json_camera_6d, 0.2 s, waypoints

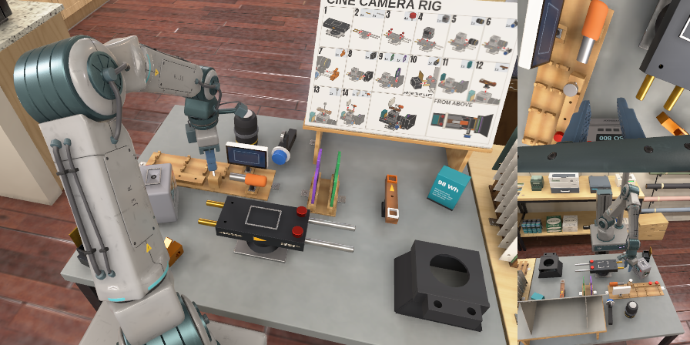R -120 -31 936, 3 70 71, 22 69 -69, 33. Base. Camera 795, -2 -71 -71
{"arm": {"position": [-0.120, -0.031, 0.936], "rotation": [0.976, -0.175, 0.130, 0.216, 0.688, -0.693], "gripper": 0.033}, "base": [0.000, 0.000, 0.000]}

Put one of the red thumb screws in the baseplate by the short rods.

{"arm": {"position": [-0.160, -0.037, 0.958], "rotation": [0.853, -0.386, 0.351, 0.522, 0.601, -0.605], "gripper": 0.033}, "base": [0.000, 0.000, -0.001]}
